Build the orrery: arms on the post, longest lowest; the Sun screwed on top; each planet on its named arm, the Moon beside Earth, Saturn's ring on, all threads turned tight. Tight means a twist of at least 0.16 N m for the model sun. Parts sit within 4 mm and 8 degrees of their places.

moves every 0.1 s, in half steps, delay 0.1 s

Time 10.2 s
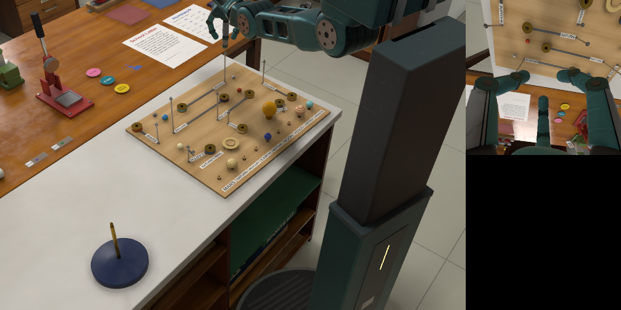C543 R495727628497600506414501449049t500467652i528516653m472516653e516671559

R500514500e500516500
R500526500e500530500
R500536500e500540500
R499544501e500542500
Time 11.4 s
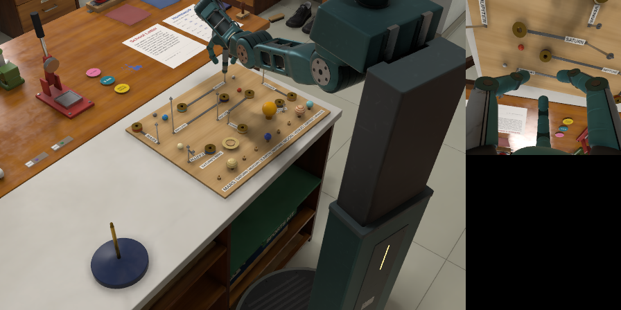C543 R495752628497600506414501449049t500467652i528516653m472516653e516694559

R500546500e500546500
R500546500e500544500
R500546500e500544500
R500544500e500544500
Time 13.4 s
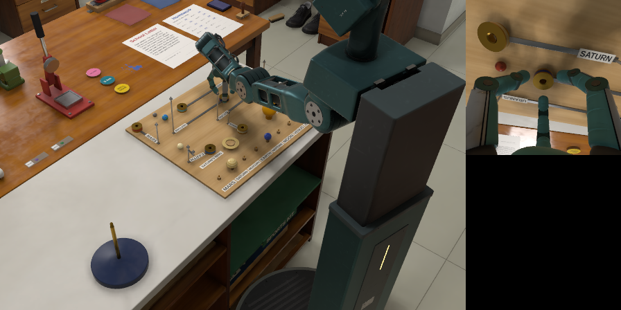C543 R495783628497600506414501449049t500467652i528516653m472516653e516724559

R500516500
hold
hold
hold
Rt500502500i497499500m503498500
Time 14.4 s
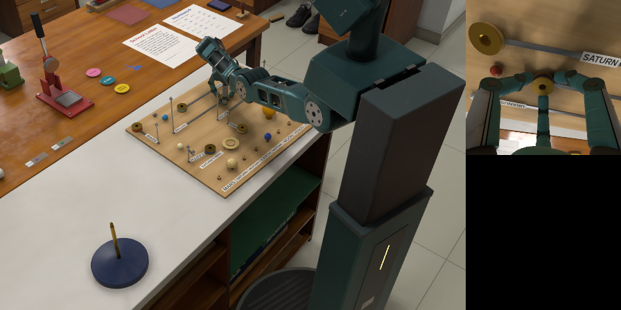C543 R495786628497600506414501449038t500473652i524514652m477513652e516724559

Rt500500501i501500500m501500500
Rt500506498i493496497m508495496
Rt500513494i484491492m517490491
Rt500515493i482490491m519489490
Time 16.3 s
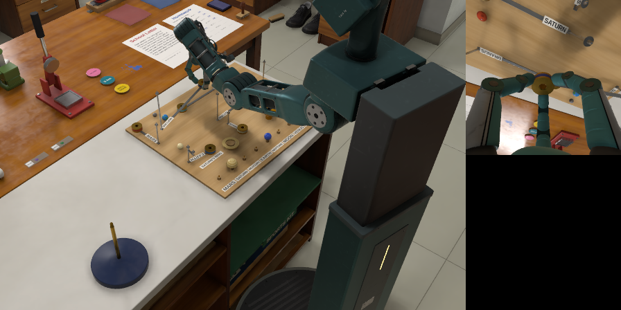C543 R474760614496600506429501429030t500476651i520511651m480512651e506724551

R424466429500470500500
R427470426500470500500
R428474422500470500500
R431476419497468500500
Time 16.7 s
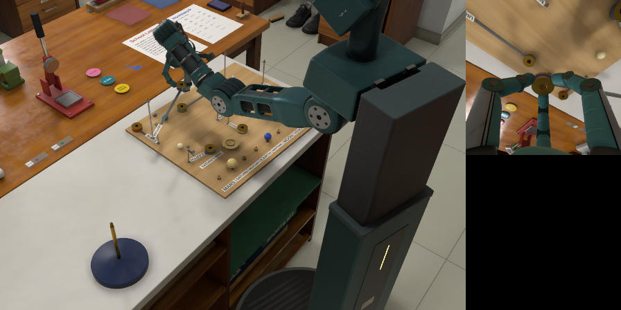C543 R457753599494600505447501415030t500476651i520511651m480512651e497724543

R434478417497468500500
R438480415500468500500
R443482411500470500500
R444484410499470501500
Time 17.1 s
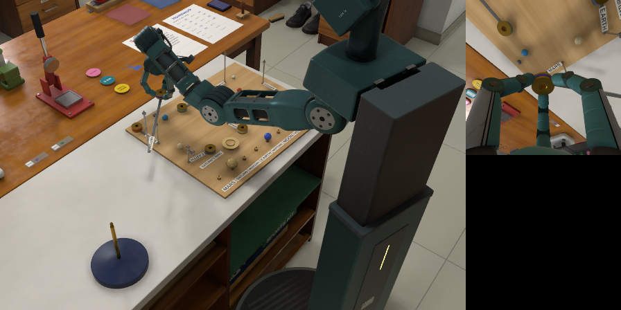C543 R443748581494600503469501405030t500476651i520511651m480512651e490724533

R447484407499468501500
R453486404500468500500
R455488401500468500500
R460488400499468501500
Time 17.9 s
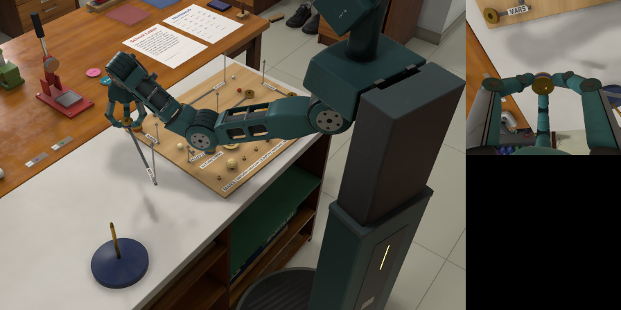C543 R423743539493600500516502401030t500476651i520511651m480512651e482726510

R481492393497466500500
R485494392499468501500
R491496392500468500500
R494496392500468500500
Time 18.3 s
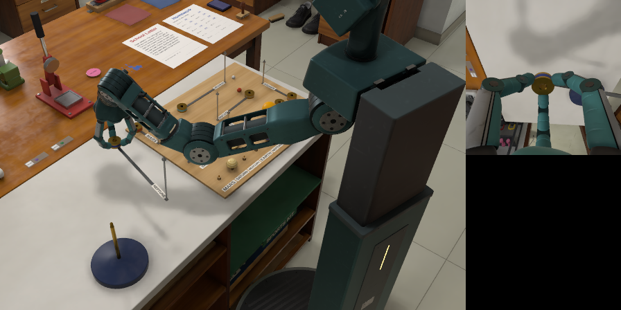C543 R419742516493600498540501408030t500476651i520511651m480512651e480727497

R500494392499468499500
R504496391499466499500
R508496393499466501500
R512498394499466501500
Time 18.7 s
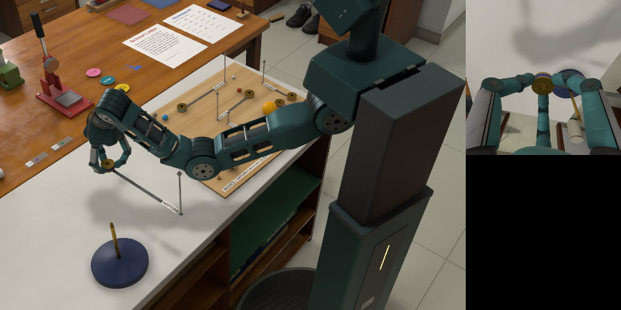C543 R418741492494600497561501421030t500476651i520511651m480512651e481728485

R516498396500468500500
R521500400499470499500
R522500410499472499500
R521500424500474500500
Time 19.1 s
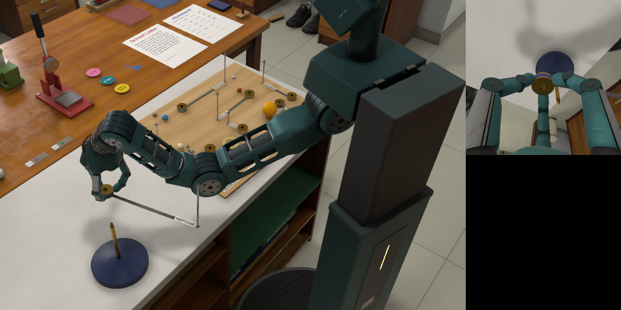C543 R422741469495600496579501438030t500476651i520511651m480512651e484730473

R518500438500478500500
R517500451497484500500
R513500465499488499500
R510500476499492499500
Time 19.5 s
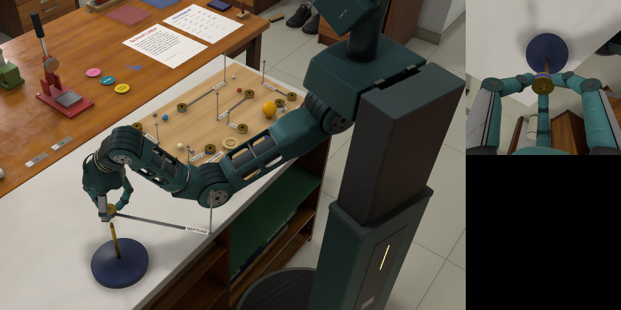C543 R426741455495600495588501452030t500476651i520511651m480512651e487731466

R505500487
hold
R501498501500500500500
R501498501
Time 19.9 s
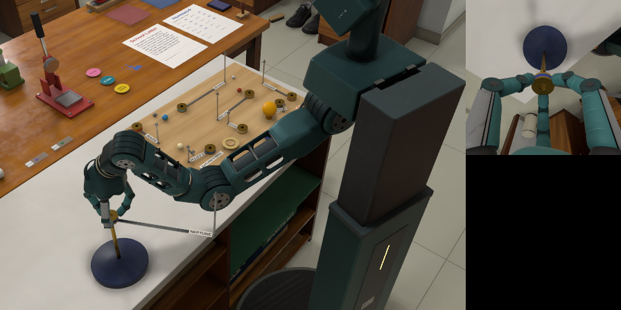C543 R427742451496600494589501455030t500476651i520511651m480512651e488732464

R500500500
R499508501
R497520503
R498536504
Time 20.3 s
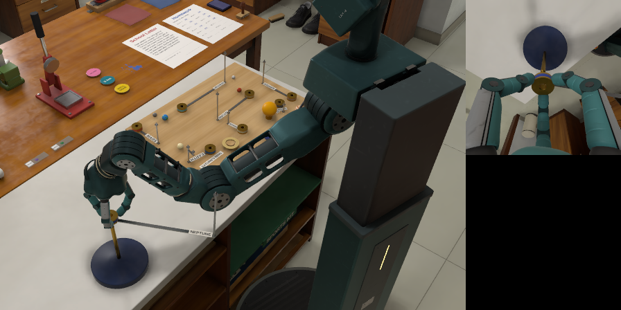C543 R427742452496600494589501455030t500476651i520511651m480512651e488732464

R499548501
R500560500
R500566500
R501564501
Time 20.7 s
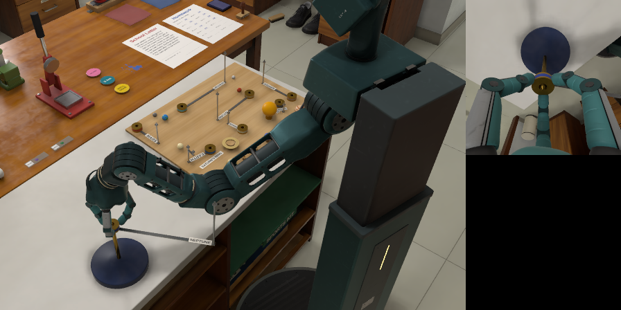C543 R427753452496600494589501455030t500476651i520511651m480512651e491738466

R501558501
R501548501
R501538501
R501520501
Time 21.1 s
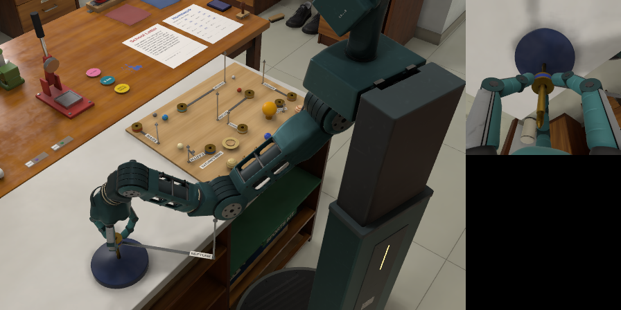C543 R427765452496600494589501455030t500476651i520511651m480512651e496745468

hold
hold
hold
R501500501498500507500t500510496i487492493m514491493
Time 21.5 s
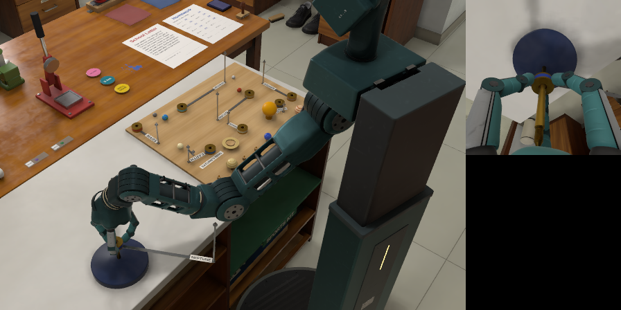C543 R427768452496600494589501455030t500476651i520511651m480512651e497746468

R501502501494500514500t500507497i489494495m511493495
R503502503490500518500t500506498i491495496m509494496
R503502503485500522500t500505499i493496497m508495497
R503502503485500525500t500504499i494497498m507495497
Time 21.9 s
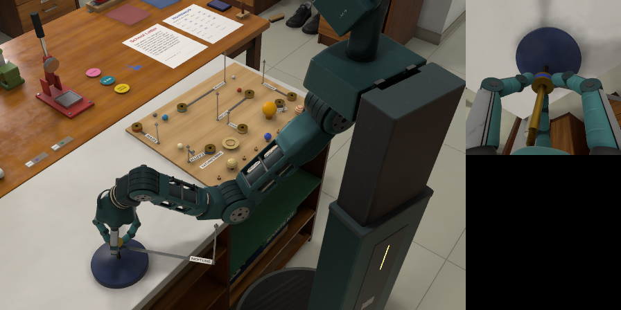C543 R427769452486598489589508455031t500475652i520511651m479512652e500750470

R503502503485500525500i495497498m506495497
R503502503487500524500i496498499m506495497
R501504501488502522500t500504498m506495497
R500506500490502518500t500503499i494496498m503497499
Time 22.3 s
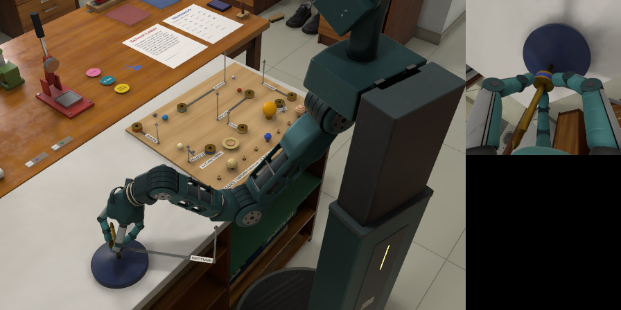C543 R427769452468592479586519453028t500477651i520512651m482510650e509758474

R500508500491500514500t500503499m503498499
R500518500t500502500
R499528499i494497498
R496534498
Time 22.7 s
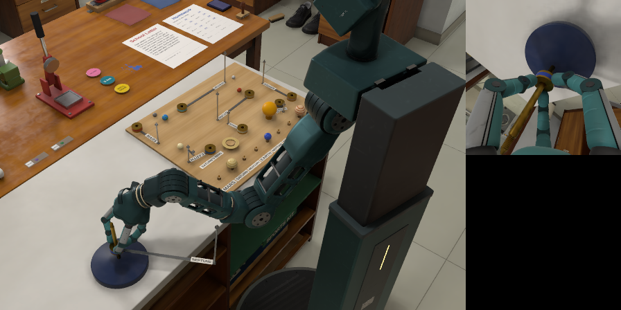C543 R427772453461588475584524452025t500480650i520511651m483510651e515763477

R496532498
R496528498
R497524497
R497514497
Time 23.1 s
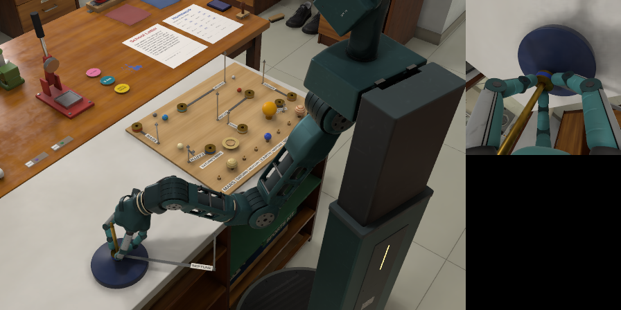C543 R427778452461589475584523452025t500481651i520512651m483510651e518765478

hold
hold
R500500500
hold
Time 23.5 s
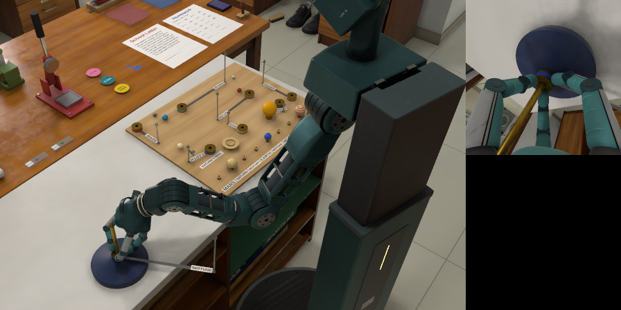C543 R427779452461589475584524452025t500481651i520512651m483510651e518765478

hold
hold
R500500500
hold
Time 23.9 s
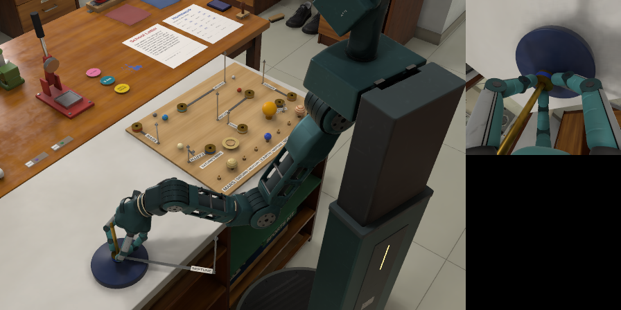C543 R428779452461589475584524452025t500481651i520511651m483510651e519766478

hold
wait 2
Rt500498500i497498499m501499499
Rt500493501i502501500m496502500
Rt500489502i507504501m491505502
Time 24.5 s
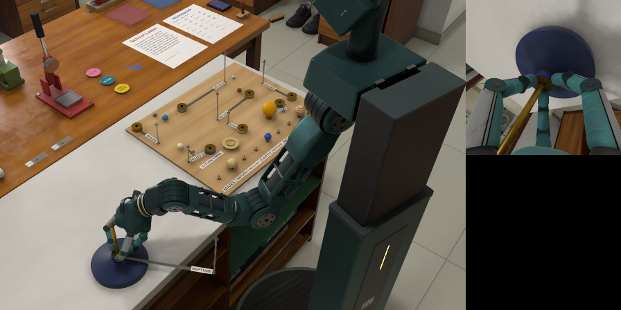C543 R428779452461589475584524452026t500479651i520512651m483510651e519766478

Rt500490502i508504501m490506502
Ri507504501
Rt500497500i503502500
Ri501501500
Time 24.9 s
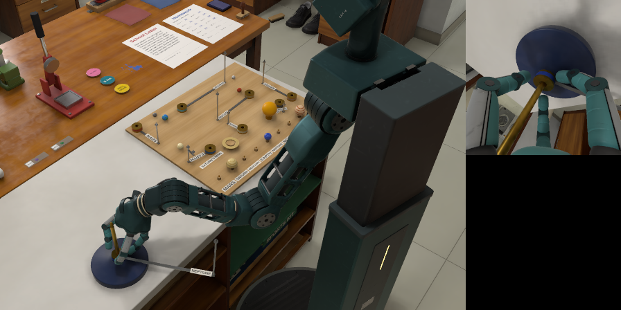C543 R427779452461588475584524452046t500469653i528516652m473515652e519766478

hold
hold
R499480499m499501500
R496458498
R497430500
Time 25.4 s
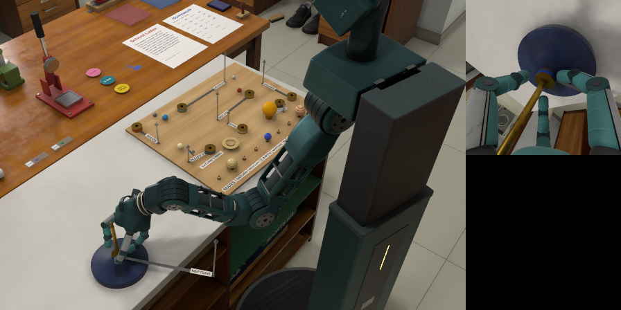C543 R427776452461588475584524452048t500468652i528516652m472516653e518765478

R500408500
R500394500
R501394501
R503396514
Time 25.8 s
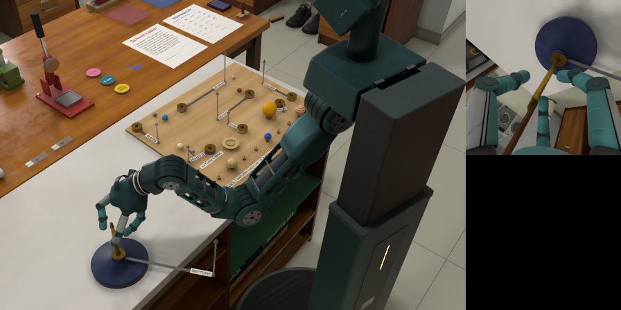C543 R427756452461588475584524452049t500468652i528516652m471516653e509759474

R505406531501504499500
R510434562503508494500
R515462591504510493500
R519482604504512493500
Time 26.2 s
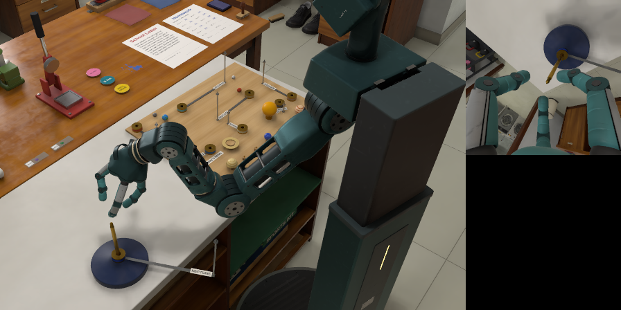C543 R429739462462590478583523449049t500468652i528516652m471517653e498749474

R519494607506514492500
R519500607504514490500
R520504605504514490500
R520508605504516490500
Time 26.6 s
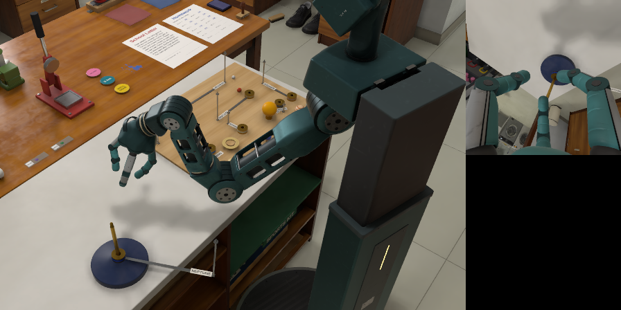C543 R433738485465592484579519441049t500468652i528516652m471517653e495748485

R518512605504516490500
R518516605504514490500
R518518605504514490500
R516520606503516489500
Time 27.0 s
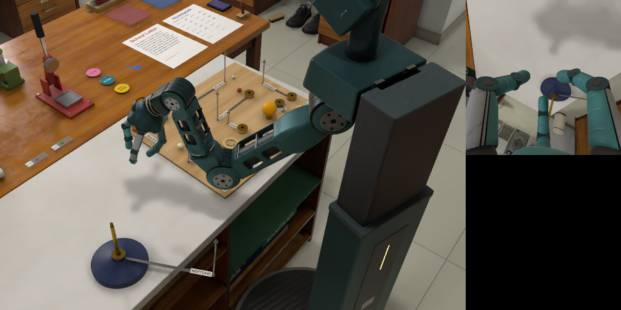C543 R437741508471595490573516434049t500468652i528516652m471517653e495749498

R515520605503516489500
R515522605504514490500
R515524605503514492500
R515526605502514490500
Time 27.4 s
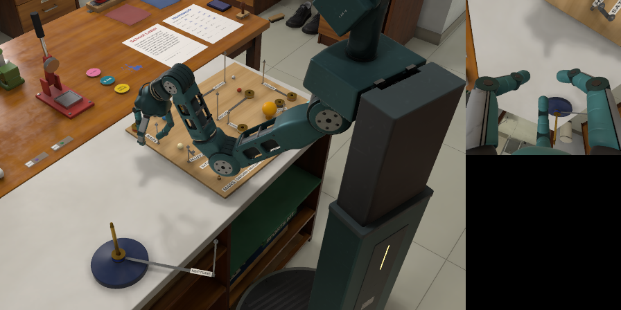C543 R441746531478597495566512426049t500468652i528516652m471517653e497749510

R513524604503514492500
R513526604503514492500
R513528604503514492500
R515528602503514492500
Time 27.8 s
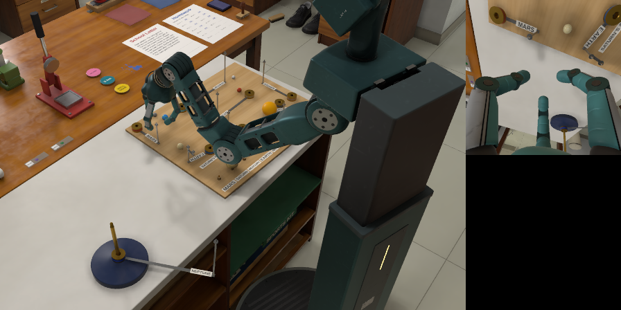C543 R444752554484599498559508420049t500468652i528516652m471517653e500747521

R515530602502512493500
R518530602502512493500
R518532602502512493500
R519534601502512493500
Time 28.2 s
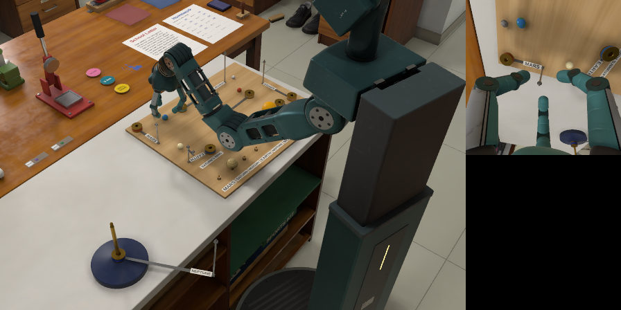C543 R448758577490600500552505415049t500468652i528516652m471517653e503744531

R520534599502510493500
R521536597502510493500
R521538591500510494500
R519538581502508496500
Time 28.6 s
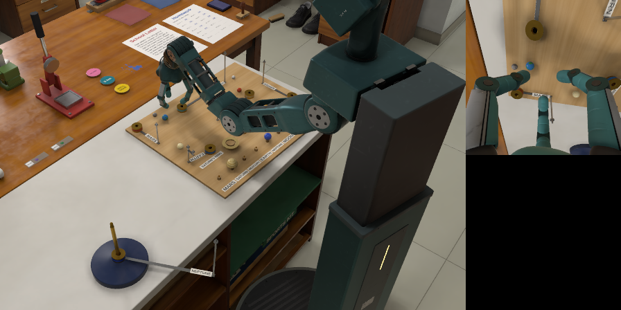C543 R452766598496600500545501411049t500468652i528516652m471517653e505738540

R517538567502506496500
R513536551503506497500
R511534537501504499500
R505528523
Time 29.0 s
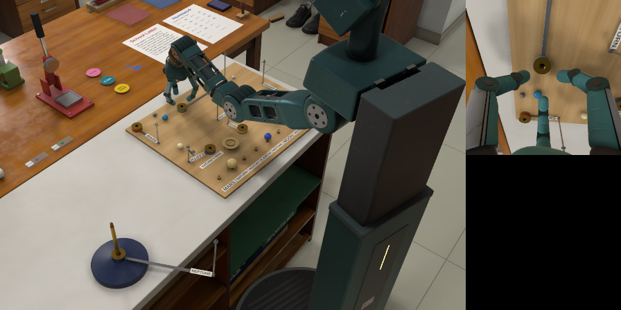C543 R456774611499600500541500409049t500468652i528516652m471517653e507732547

R503522511
R500512503
R500504500
hold
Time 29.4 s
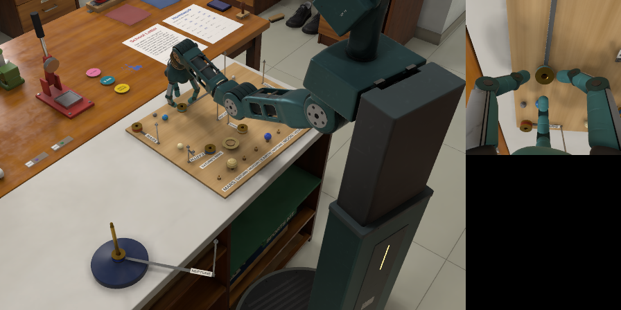C543 R457778614499600500541500409049t500468652i528516652m471517653e507731549

hold
R501512499501502499500
R504524499
R503530497
R503526500
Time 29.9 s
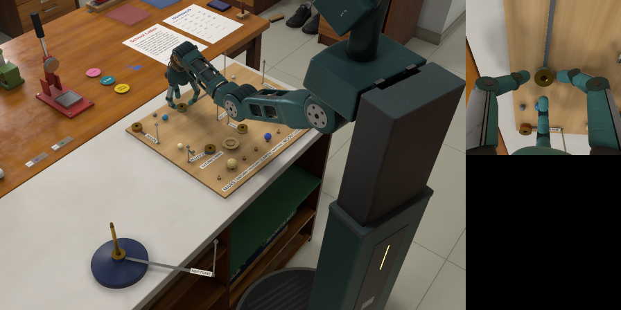C543 R457781614500600501540501408049t500468652i528516652m471517653e508732548

R500520500
R500514500
R500508500
hold
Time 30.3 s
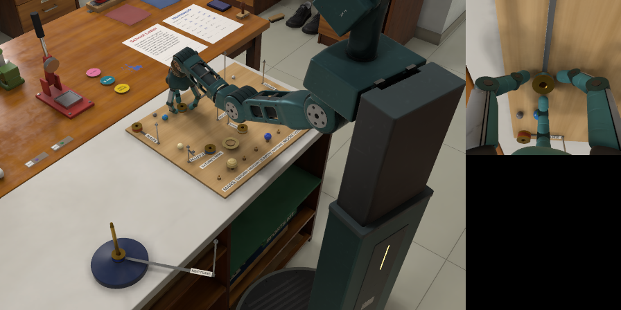C543 R457786614500600501540501408049t500468652i528516652m471517653e508733548

hold
Rt500502500i498499500m503499500
Rt500508500i494496500m507496500
Rt500506500i496497500m505497500
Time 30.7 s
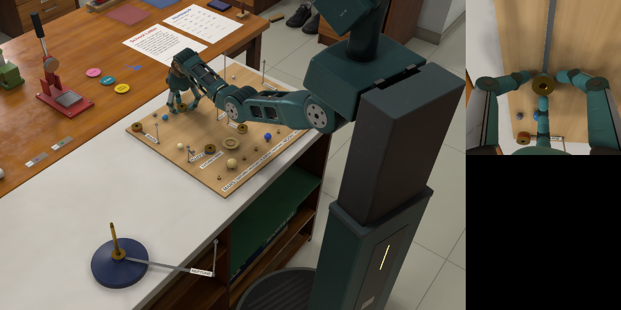C543 R457786614500600501540501408046t500469652i527516652m473516653e508733548

Rt500505499i494497499m506496498
Rt500501500i499500500m502499500
Rt500504500i497498500m504498500
Ri497498501m499501501
Rt500499500
Rt500505498i494496497m508496497
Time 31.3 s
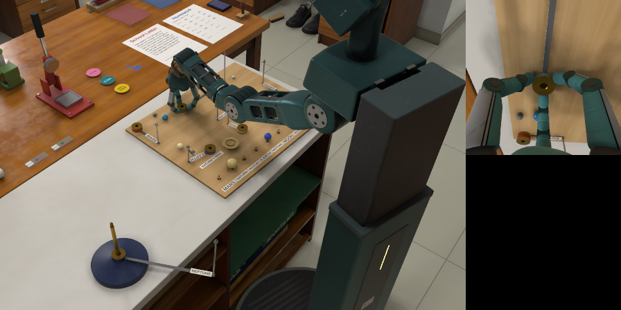C543 R457786614500600501540501408034t500476653i522513653m478513653e508733548

Rt500510496i488493494m514492494
Ri489494494
Rt500511496i488493494m514492494
Rt500511495m514492493
Ri487492493
Rt500511495m515491493
R500496500t500512495i486492493
R500478500i486491493
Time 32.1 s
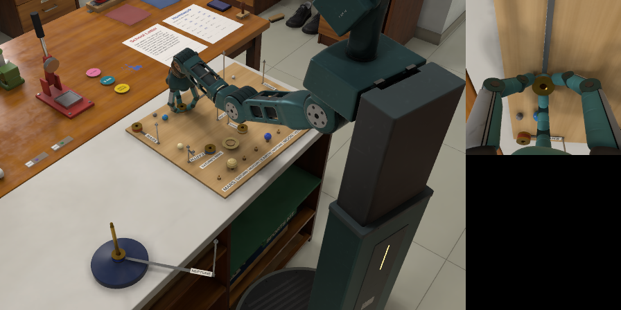C543 R457786614500600501540501408030t500477652i520512652m479512652e508733548

R499456496i486491492m516490492
R495434480500498500500t500513495i485491492m516490492
R488424459499494499500t500514494i484490491m517489491
R480434430499492499500t500515493i483489490m519488490
